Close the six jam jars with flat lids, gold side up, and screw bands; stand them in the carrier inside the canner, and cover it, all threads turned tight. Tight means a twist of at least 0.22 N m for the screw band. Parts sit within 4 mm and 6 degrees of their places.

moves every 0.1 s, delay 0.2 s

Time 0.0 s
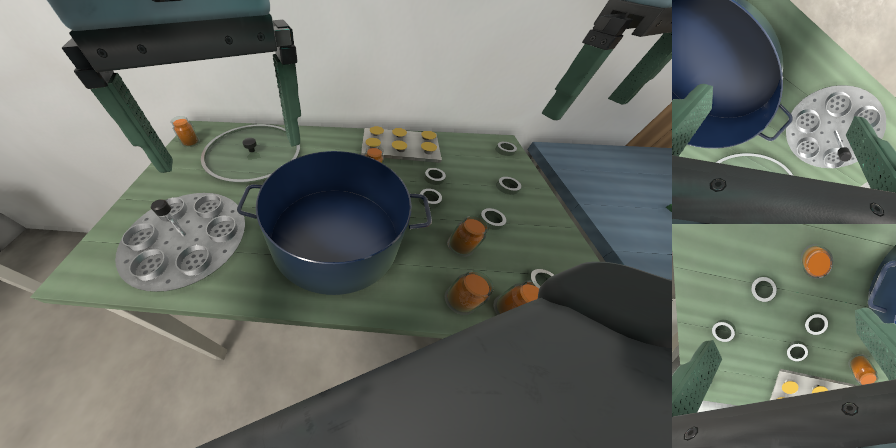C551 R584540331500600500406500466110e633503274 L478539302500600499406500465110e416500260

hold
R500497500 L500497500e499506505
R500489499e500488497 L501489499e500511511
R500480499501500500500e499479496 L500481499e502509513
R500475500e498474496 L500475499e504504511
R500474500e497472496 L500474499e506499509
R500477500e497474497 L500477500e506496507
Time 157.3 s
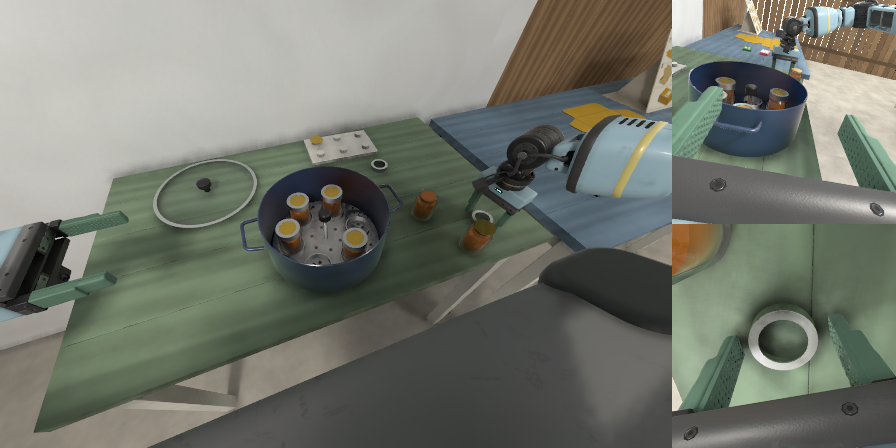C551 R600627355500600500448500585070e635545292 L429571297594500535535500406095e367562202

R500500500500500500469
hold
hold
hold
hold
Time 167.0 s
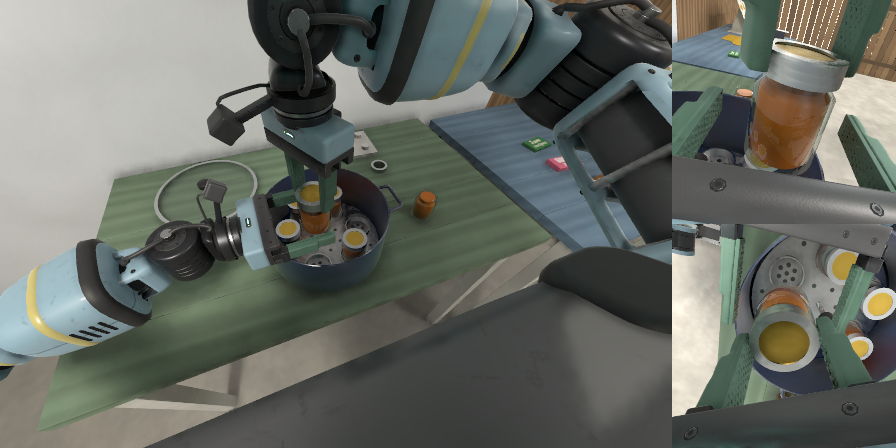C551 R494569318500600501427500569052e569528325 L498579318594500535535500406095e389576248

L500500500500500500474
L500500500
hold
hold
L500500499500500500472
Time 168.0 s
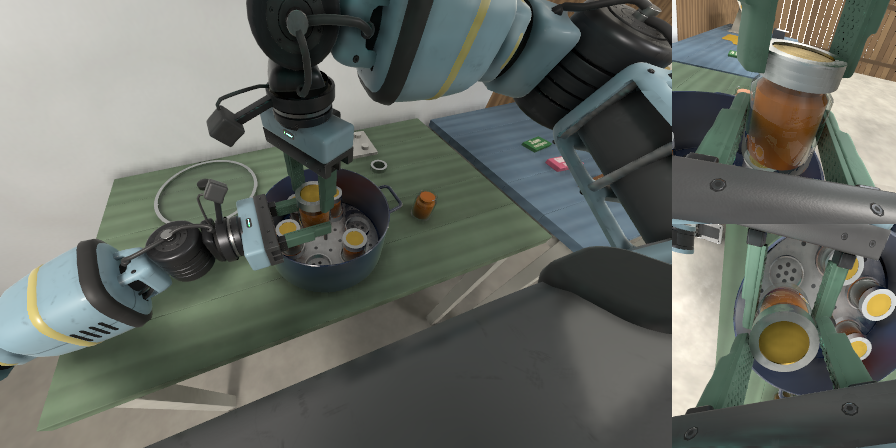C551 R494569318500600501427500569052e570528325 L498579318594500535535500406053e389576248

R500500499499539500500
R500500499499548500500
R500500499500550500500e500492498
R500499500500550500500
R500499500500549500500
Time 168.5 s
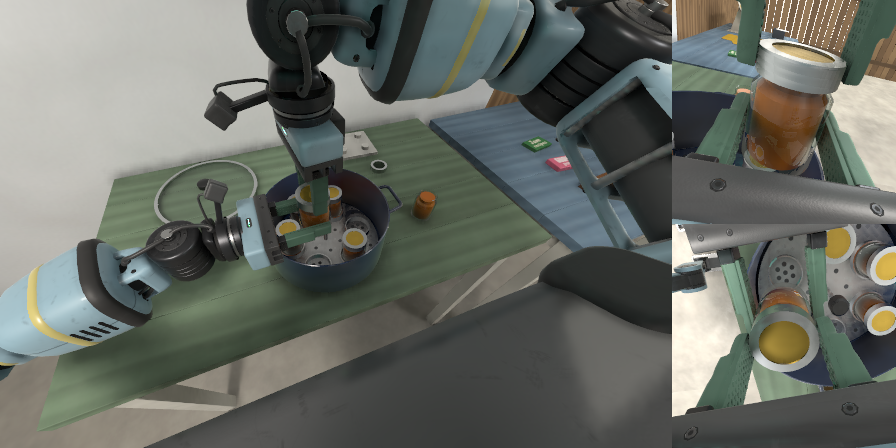C551 R494569318500600501476499597052e570526325 L498579318594500535535500406053e389576248

R500499500500549500500e501489497
R500500499499550500500
R500500499499550500500
R500500499500549500500
R500499499500549500500
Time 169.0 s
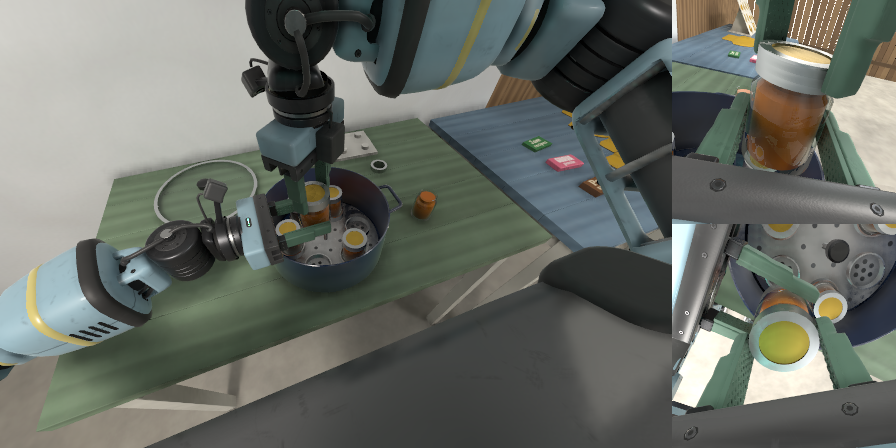C551 R494569318500600501563499577052e571521323 L498579318594500535535500406053e389576248

R501500499499550500500e501488496
R500500499499550500500
R500499500500549500500
R500500499500549500500
R501500499500550500500
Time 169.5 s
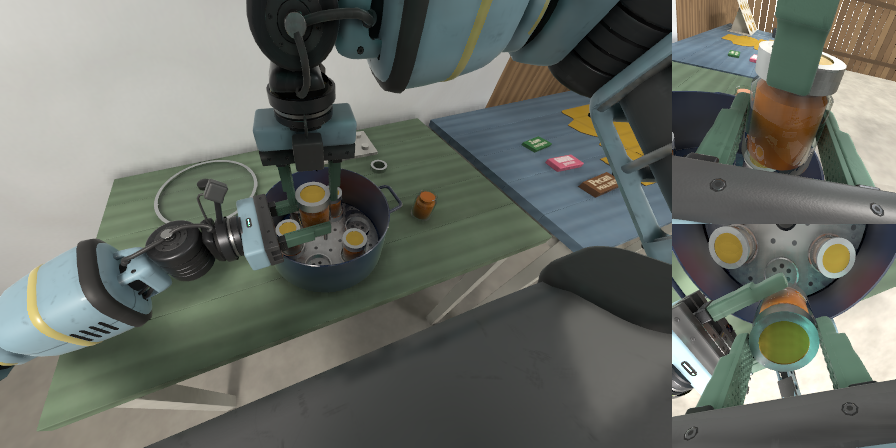C551 R494569318500600500600500496052e571516322 L498579318594500535535500406053e389576248

R501499500500551500500 L500500501500499500500
R501499500500548499500
R500500500500531499500
R500500500500512500500
hold
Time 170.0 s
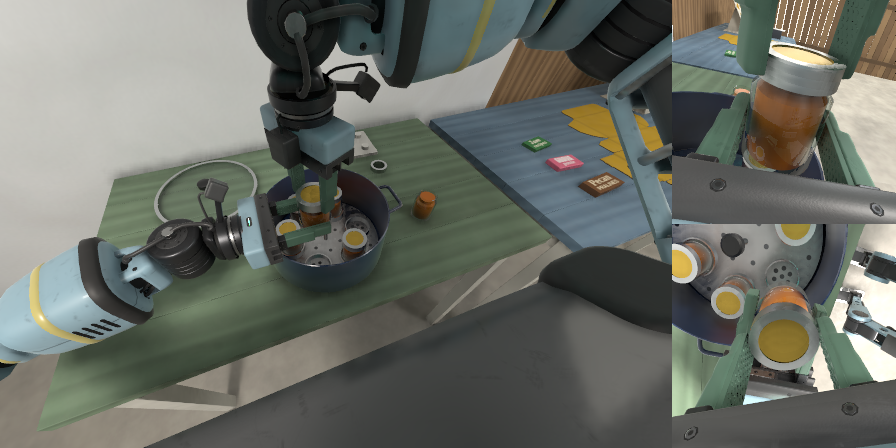C551 R494569318500600501563500422052e571512320 L499579318594500534534500406053e389576249

hold
R501500500500502499500 L499499500500498500526
hold
hold
hold
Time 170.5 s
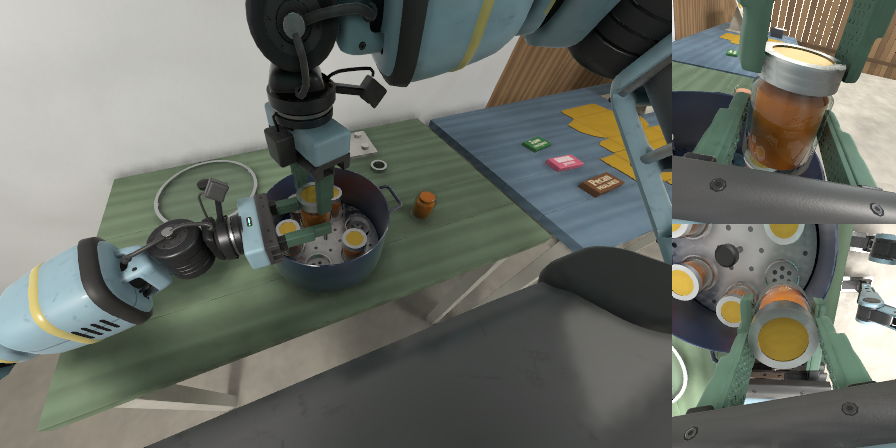C551 R494570318501600500558500419051e571512320 L498578318594500535535500406070e389575249

R499505501500493500500 L493500498500500499516
R498517501500481500500e498509504 L479498495
R497530501500468500500e496518507 L462495492
R496538501499458501500e497525509 L448493489
R498542501499455500500e497528509 L440492486
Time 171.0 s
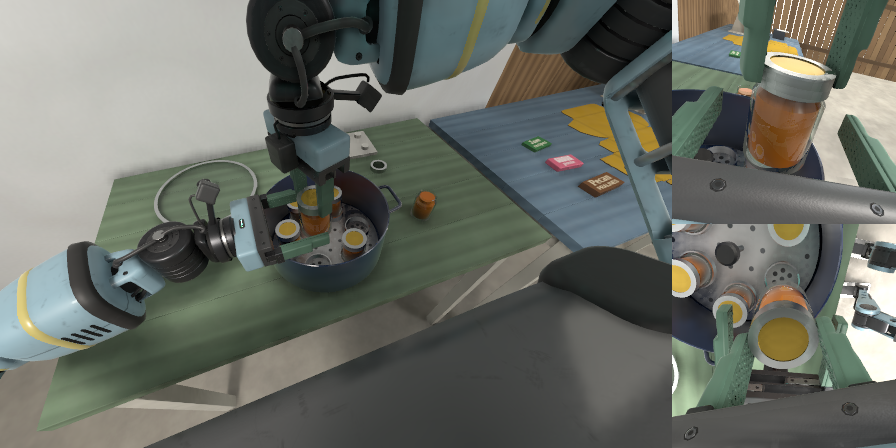C551 R494575318501600501573500431051e570516322 L492578317594500535535500406095e384575242

R499541500500456500500e497524507 L437491485
R500535499500463500500 L440492485500500500500
R500524499500473501500 L446493487
R500513500500484500500 L457495490
R500505501 L471496494
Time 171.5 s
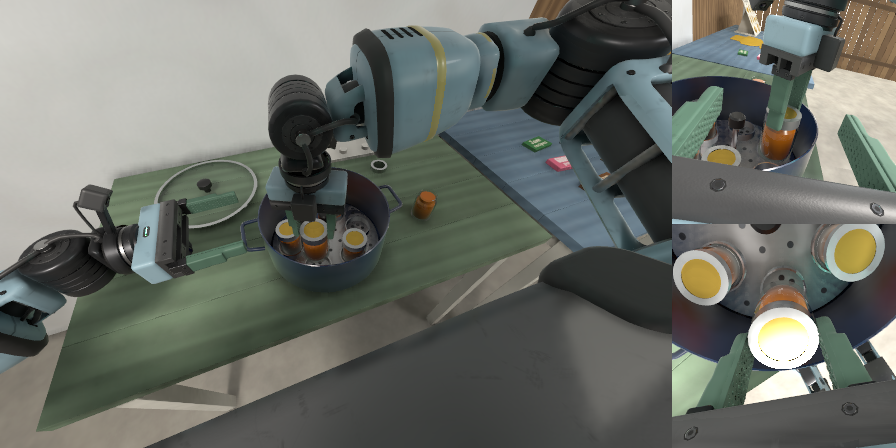C551 R493595318501600500600499500051e569528325 L461573309593500536536500407095e372570220

R500500500500499500500 L484498497e496493492
L494499499
hold
hold
L500500500
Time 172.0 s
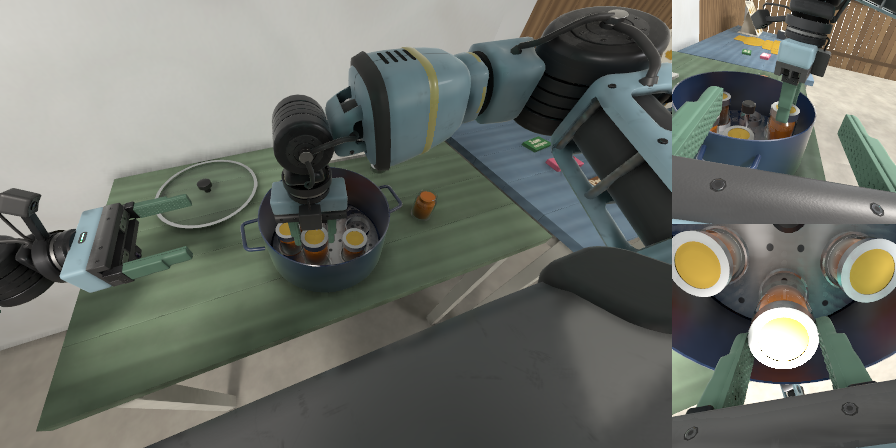C551 R493598318500600500600500509051e568529325 L449572307594500535535500406095e370567216

hold
R500501500
R500510500
R501519499
R501523499
R500521500
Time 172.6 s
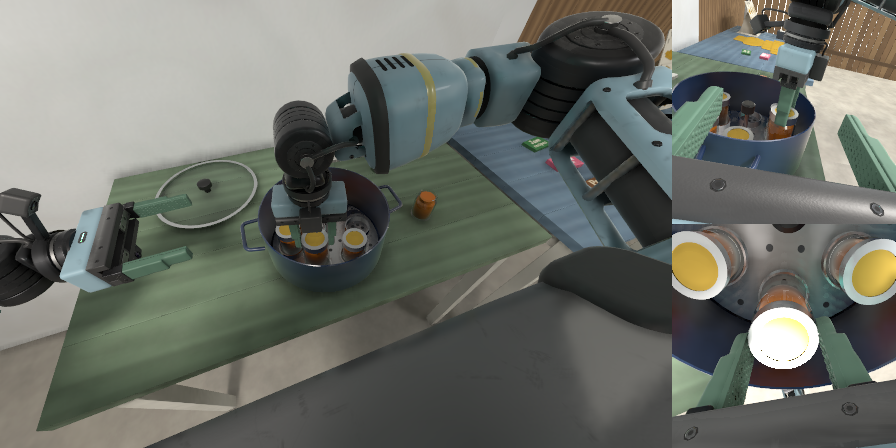C551 R493602318500600500600499509051e568532326 L449572307594500535535500406095e370567216

R500516500
R500510500
R500504500
R500501500
hold
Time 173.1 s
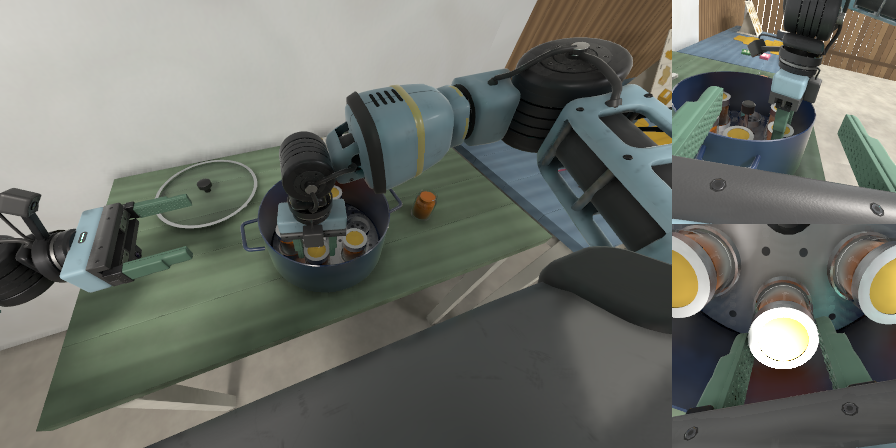C551 R493609318500600500600500509051e567536327 L449572307594500535535500406095e370567216

hold
R500499500
hold
hold
hold
R500500500500500500510
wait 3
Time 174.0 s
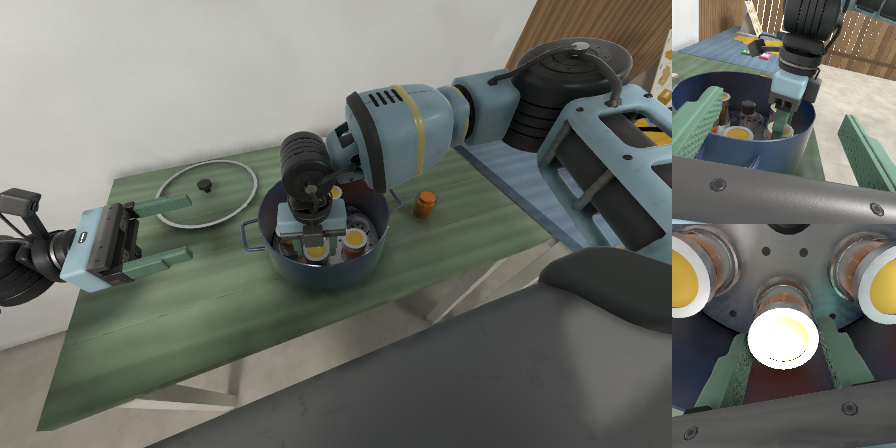C551 R493609318500600500600500509061e567536326 L449572307594500535535500406095e370567216

R500496500500501500500
R500485500500502500500
R502473506500505500500
R507465521500509500500
R512466536500511500500
R516475547500512500500
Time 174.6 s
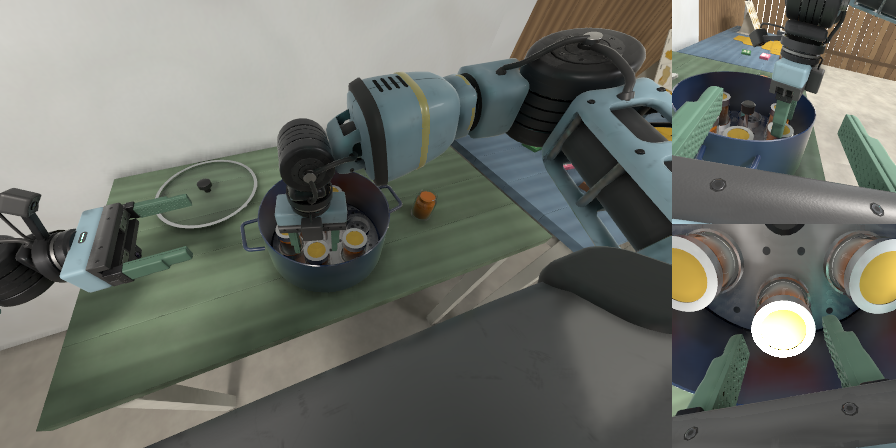C551 R494601320500600500600500504061e570531326 L449572307594500535535500406095e370567216

R519485554500513500500
R520490557500513500500
R519492557500513500500e505498499
R519492557501513500500
R519494557501513500500
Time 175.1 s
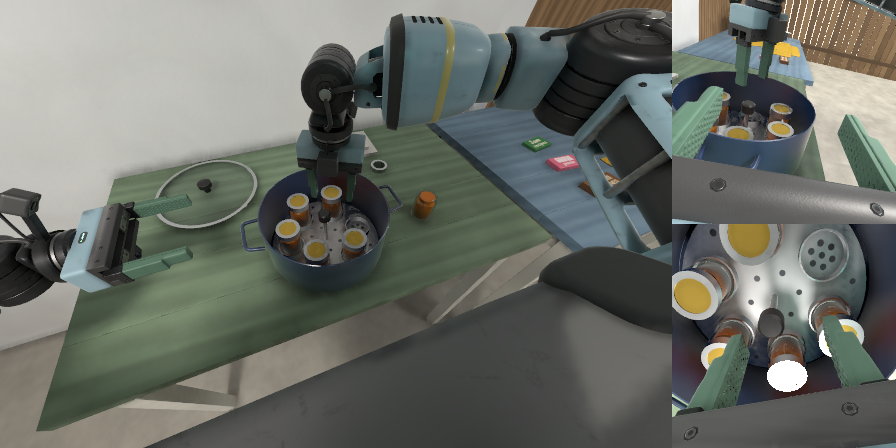C551 R503590348500600500598500480061e577529325 L449572307594500535535500406095e370567216

R519500557500513500500
R517511552500512500500
R513530541501512500500
R508544527501512500500
R504548512501511499500
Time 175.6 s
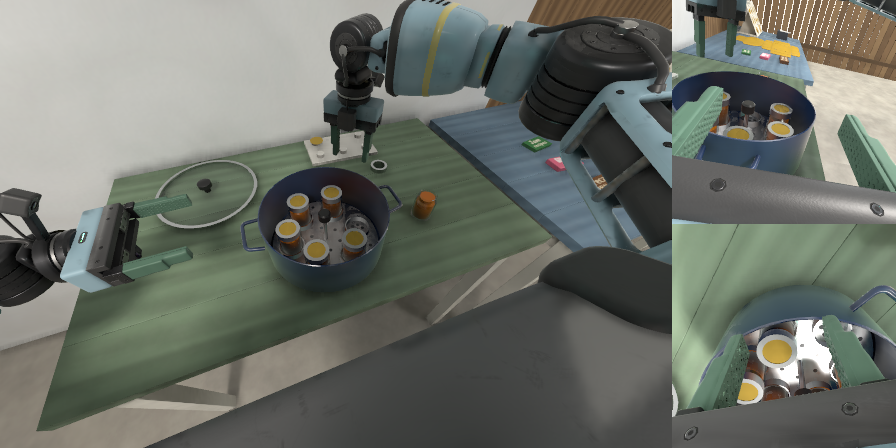C551 R513592377499600499590500457061e570535326 L449572307594500535535500406095e370567216

R500542503501509499500
R499530500501506500500
R500517499501504500500
R500508499
hold
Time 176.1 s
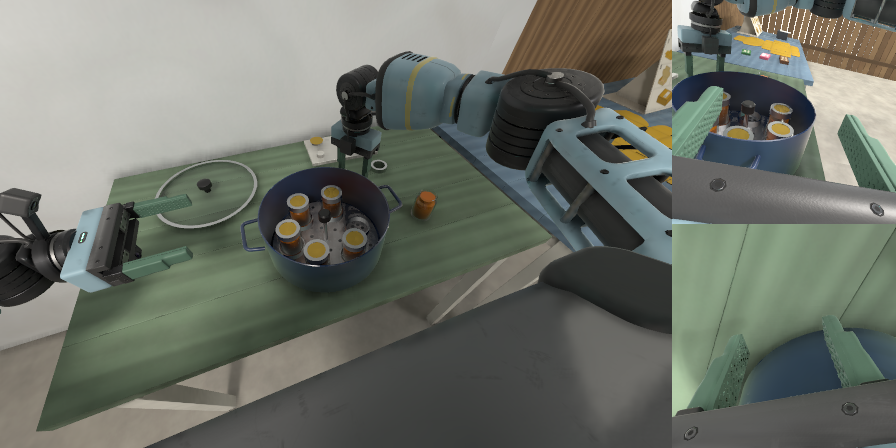C551 R515612382500600500582500443061e568544327 L449572307594500535535500406095e370567216

hold
hold
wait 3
R499499501
hold
hold
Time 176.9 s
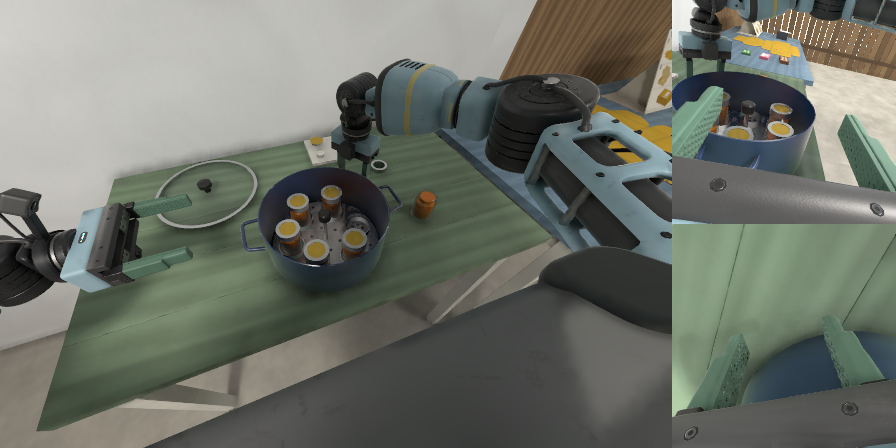C551 R515613382500600501582500442061e567545327 L449572307594500535535500406095e370567216

hold
B502500500
B510501500
R500501500 B523503500
B536505500
R498503503499500500500 B547506500
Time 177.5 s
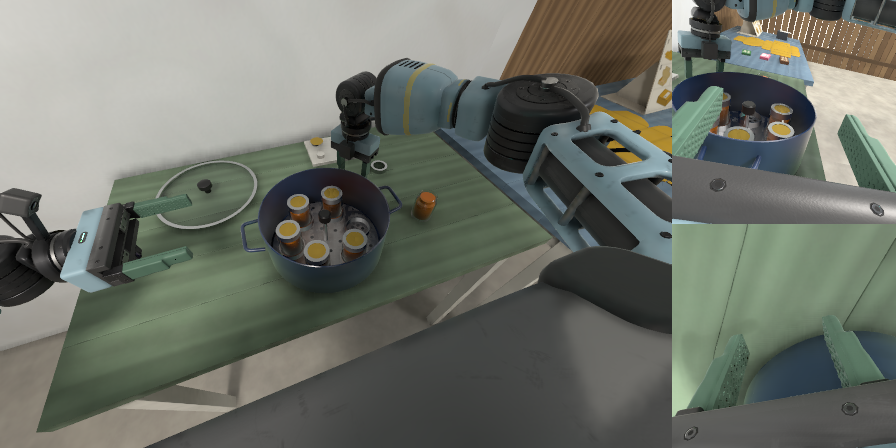C550 R514612382500600501582501442061e566545330 L449572307594500535535501406095e369567218

B556507500
B561508500
R500501501 B562508501
B560508501
B555507500
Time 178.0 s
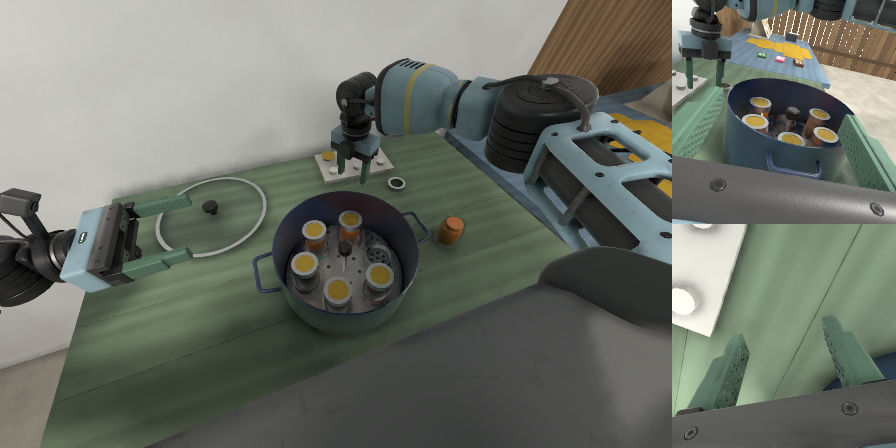C551 R514613382500600501582500442061e566545330 L449572307594500535535500406095e368567219

B547506500
B536505500
B524503500
B511501500
hold
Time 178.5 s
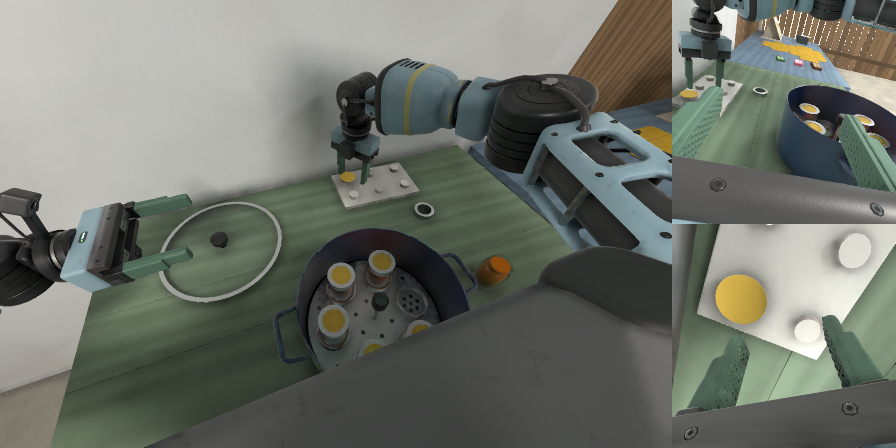C551 R515613381500600500582500442061e567545327 L450572307594500535535500406095e370567216

hold
hold
hold
hold
hold
